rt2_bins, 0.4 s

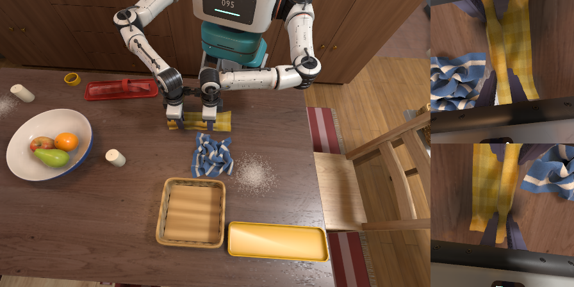R 529 -60 18, 0 0 -100, 96 29 0, 19. L 491 59 20, 0 0 -100, -96 -29 0, 25. Base. Camera 897 215 754, -41 -13 -90, -34 94 2

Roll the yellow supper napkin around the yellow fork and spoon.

0 128 128 128 128 128 127 178 128 128 128 128 128 129 163 128 128 128
